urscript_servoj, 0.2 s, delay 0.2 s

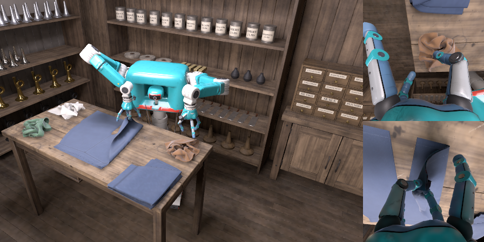R joints 128 47 -117 132 108 -48 57, 310 -132 899, 0 0 -100, 82 58 0, 0, tips 0 -12 122, 75 0 122, 0 2 123, -76 0 121. L joints 96 58 -72 74 -79 100 -30, 552 296 1019, 0 0 -100, 38 -92 0, 55, tips 0 34 123, 95 0 110, 0 -34 123, -95 0 110. Torso joints 369. Base. Camera 1767 428 1774, -86 -12 -50, -16 99 3
servoj([2.2402, 0.8237, -2.0499, 2.3106, 1.8886, -0.8336, 0.9867]) # right
rq_move(254) # right
set_thumb([0.000, -0.012, 0.122]) # right
set_index([0.075, 0.000, 0.122]) # right
set_middle([0.000, 0.002, 0.123]) # right
set_ring([-0.076, 0.000, 0.121]) # right
servoj([1.6709, 1.0198, -1.2548, 1.2927, -1.3842, 1.7426, -0.5278]) # left
rq_move(145) # left
set_thumb([0.000, 0.034, 0.123]) # left
set_index([0.095, 0.000, 0.110]) # left
set_middle([0.000, -0.034, 0.123]) # left
set_ring([-0.095, 0.000, 0.110]) # left
set_torso([0.369])
set_base([0.000, 0.000, 0.0000])

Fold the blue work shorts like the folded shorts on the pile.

servoj([2.2160, 0.7777, -2.0081, 2.2447, 1.9195, -0.8608, 0.9100]) # right
rq_move(255) # right
set_thumb([0.000, 0.012, 0.105]) # right
set_middle([0.000, -0.030, 0.091]) # right
set_ring([-0.075, 0.000, 0.122]) # right
servoj([1.6750, 1.0044, -1.2549, 1.2877, -1.3852, 1.7418, -0.5172]) # left
rq_move(144) # left
set_index([0.097, 0.000, 0.109]) # left
set_ring([-0.097, 0.000, 0.109]) # left
set_base([0.001, 0.004, -0.0672])
